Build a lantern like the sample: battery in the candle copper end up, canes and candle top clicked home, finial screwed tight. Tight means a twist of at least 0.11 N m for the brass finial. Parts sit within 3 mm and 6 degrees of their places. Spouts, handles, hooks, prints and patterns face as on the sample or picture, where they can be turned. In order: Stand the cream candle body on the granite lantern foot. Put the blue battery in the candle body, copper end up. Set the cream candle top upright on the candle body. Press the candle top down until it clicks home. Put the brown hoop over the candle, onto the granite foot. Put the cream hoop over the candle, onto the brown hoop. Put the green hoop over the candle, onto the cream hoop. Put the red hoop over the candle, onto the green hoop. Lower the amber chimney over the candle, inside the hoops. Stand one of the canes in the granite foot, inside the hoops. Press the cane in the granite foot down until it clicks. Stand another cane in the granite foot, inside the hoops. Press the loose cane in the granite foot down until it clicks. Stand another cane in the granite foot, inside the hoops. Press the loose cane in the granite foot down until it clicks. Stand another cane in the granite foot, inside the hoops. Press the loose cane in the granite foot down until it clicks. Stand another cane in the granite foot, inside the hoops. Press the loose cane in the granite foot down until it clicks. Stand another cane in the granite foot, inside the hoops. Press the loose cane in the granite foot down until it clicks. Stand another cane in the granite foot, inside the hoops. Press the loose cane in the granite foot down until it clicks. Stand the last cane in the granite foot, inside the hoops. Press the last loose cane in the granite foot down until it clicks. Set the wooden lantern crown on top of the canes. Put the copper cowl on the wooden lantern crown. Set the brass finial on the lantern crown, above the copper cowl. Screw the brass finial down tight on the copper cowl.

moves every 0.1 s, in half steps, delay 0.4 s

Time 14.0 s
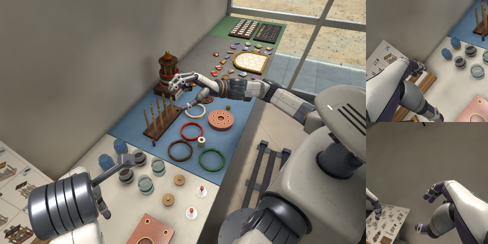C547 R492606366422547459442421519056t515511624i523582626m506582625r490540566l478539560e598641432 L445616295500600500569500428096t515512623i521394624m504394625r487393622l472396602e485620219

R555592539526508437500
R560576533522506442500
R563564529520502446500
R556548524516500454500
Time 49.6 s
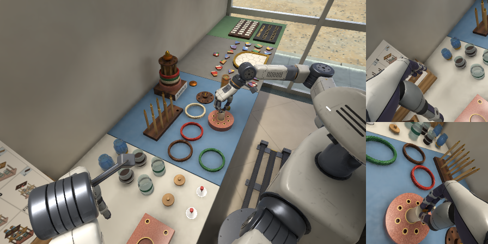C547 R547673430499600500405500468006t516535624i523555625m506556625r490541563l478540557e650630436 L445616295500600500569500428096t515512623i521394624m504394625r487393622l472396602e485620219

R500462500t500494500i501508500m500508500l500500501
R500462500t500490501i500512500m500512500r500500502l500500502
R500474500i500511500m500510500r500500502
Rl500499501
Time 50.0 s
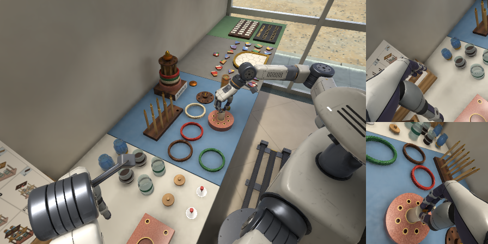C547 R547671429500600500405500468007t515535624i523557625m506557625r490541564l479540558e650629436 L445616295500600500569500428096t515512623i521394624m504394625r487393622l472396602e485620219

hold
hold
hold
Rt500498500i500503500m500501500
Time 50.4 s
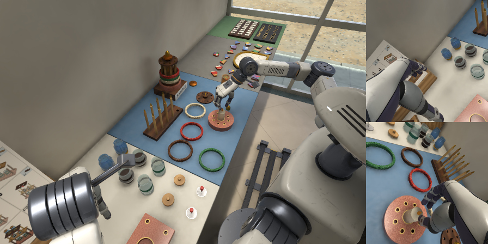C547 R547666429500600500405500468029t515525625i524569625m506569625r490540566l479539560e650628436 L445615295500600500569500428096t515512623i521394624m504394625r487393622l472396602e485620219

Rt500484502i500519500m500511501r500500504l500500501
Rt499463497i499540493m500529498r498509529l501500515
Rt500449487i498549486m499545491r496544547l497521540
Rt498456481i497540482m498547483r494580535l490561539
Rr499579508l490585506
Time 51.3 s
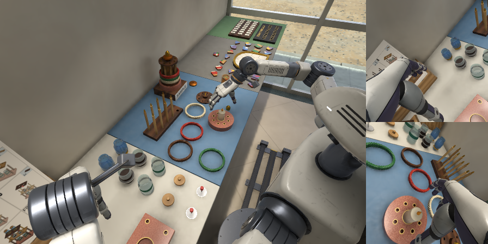C547 R547666429500600500405500468096t514469612i521625611m505620614r485598616l472577606e650628436 L445615295500600500569500428096t515512623i521394624m504394625r487393622l472396602e485620219

R484496484t500504503i500498502m500499501
R464502467t500503503i500495504m500496504
R441512449t500501500i500498501m500499500e441492510
R423524434t500505503i500497502m500499501e419492511
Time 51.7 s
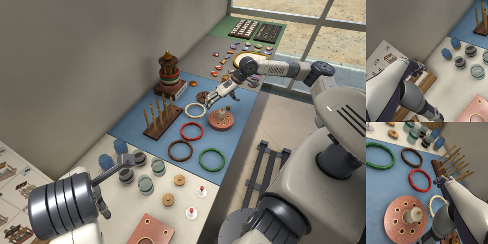C547 R547666429500600500405500468096t515464606i521630607m504630608r488630605l470623586e649628436 L445615295500600500569500428096t515512623i521394624m504394625r487393622l472396602e485620219

R416528427t500500501i500501500e413494508
R414534424t500502502i500498502m500498502
R414534424t500498500m500497503
R415538426t500502501m500499500
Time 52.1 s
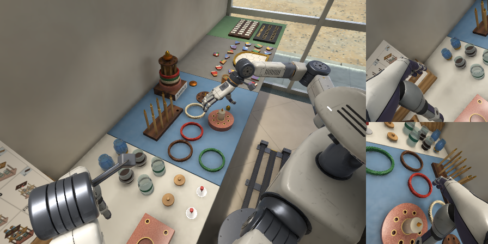C547 R538667422500600500405500468096t515467609i521627609m504628610r487626609l470621588e639626438 L445615295500600500569500428096t515512623i521394624m504394625r487393622l472396602e485620219

R414540424t500506504i500497502m500499501
R415542426t500501500i500499500e394508480
R415544426500502500500t500503502i500498501m500498501e398508475
R417542429t500496498i500501500m500500501e402512469
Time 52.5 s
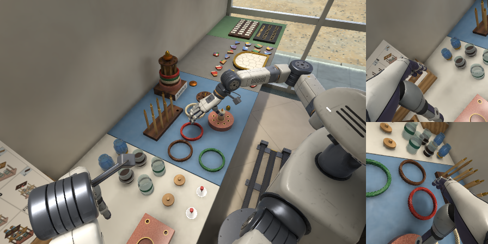C547 R519675405500600500405500468096t515469611i521625611m504626612r487626609l470621588e619628438 L445615295500600500569500428096t515512623i521394624m504394625r487393622l472396602e485620219

R421546431e407522463
R435542443m500501500
R458536461
R479522481
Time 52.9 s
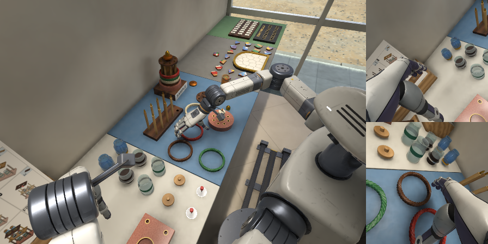C547 R502683390501600500405501469096t515472613i521623612m504625613r487626609l470621588e599630433 L445616295500600500569500428096t515512623i521394624m504394625r487393622l472396602e485620219

R493510493
hold
hold
hold
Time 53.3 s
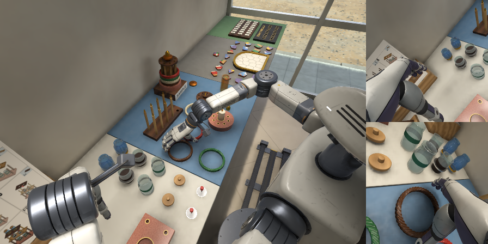C547 R492690382501600500405501469096t515468611i521624612m504626613r487626609l470621588e587634428 L444616295500600500569500428096t515512623i521394624m504394625r487393622l472396602e485620219

R500508503t500507505i500488509m500488509r500487509l501490509
R500516503t500513508
R501522502i500487508m500487508r500487509l501490509
R500518500r500495503
Rt500501501i500497501m500499500r500493504l501493505
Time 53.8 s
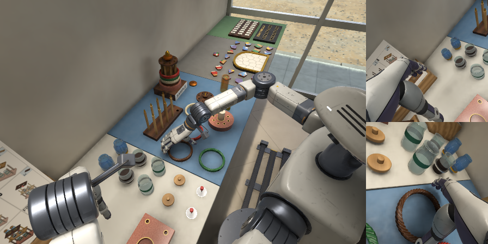C547 R492691381500600500405500469096t515468612i521624612m504625613r487626609l470621588e587634427 L445615295500600500569500428096t515512623i521394624m504394625r487393622l472396602e485620219

Rt500497497i500495502
Rt501503500i500492503m500499500
Rt501507502i500491503m500497500
Ri500493502
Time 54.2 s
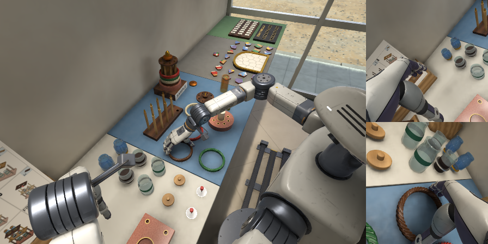C547 R492694381500600500405500469096t515477618i521613620m504612622r487612619l472610599e587636427 L445615295500600500569500428096t515512623i521394624m504394625r487393622l472396602e485620219

Rt500511504i499489504m500495502r500497500l500497502
Ri499489505
Rt498509502r500498500
R500504500t497508502i499487505r501497501
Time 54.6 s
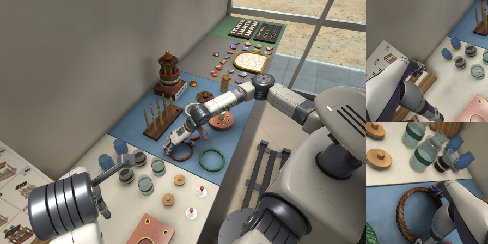C547 R492694381500600500405500469096t516477617i521612621m504611622r487607622l472605602e587636427 L445615295500600500569500428096t515512623i521394624m504394625r487393622l472396602e485620219

R500496500
R500482500
R501458502
R504432502e506460505
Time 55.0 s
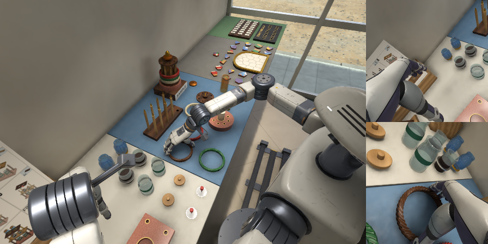C547 R492694381500600500405500469096t516480618i521614621m504611623r487607621l472602604e587636427 L445615295500600500569500428096t515512623i521394624m504394625r487393622l472396602e485620219

R518416514e524452513
R539416534e542454521
R559424551e568464530
R570432563t497507502e582470532
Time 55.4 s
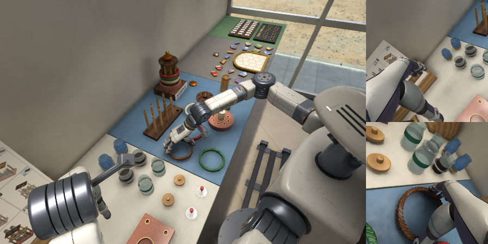C547 R492687382500600500405500469096t516479618i521613621m504611623r487606622l472602604e588632428 L444616295500600500569500428096t515512623i521394624m504394625r487393622l472396602e485620219

R578446567e594482531
R580450571e592486525
R581460572e597494522
R581466572e595498516
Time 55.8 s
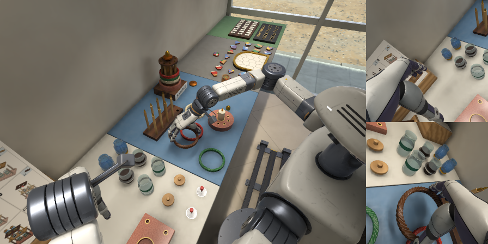C547 R504670392500600500405500469096t516479618i521613621m504611623r487606622l472602604e600625433 L445616295500600500569500428096t515512623i521394624m504394625r487393622l472396602e485620219

R585474574e596500510
R585482574e594502504
R588490578
R586502576
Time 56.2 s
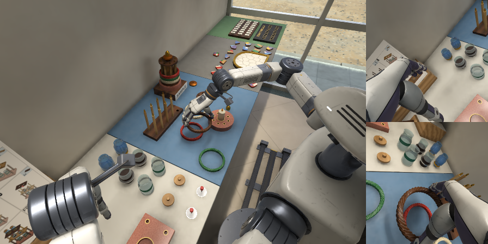C547 R520662407500600500405500469096t515479618i521613621m504611623r487606622l472602604e619623438 L445615295500600500569500428096t515512623i521394624m504394625r487393622l472396602e485620219

R580526571
R570554563
R551578544
R527594525e530528493
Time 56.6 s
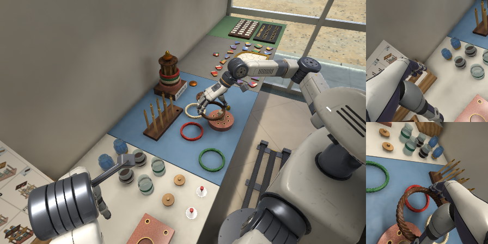C547 R538661422500600500405500469096t515479618i521613621m504611623r487606622l472602604e638625438 L445615295500600500569500428096t515512623i521394624m504394625r487393622l472396602e485620219

R509588509e510520497
R501566502
R499538498
R499516498
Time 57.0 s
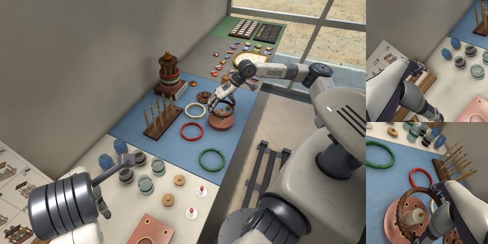C547 R547674429500600500405500469096t515479618i521613621m504611623r487606622l472602604e650631436 L445615295500600500569500428096t515512623i521394624m504394625r487393622l472396602e485620219

hold
R500500500
Rt497508502i498488504m501496501r502496501
hold
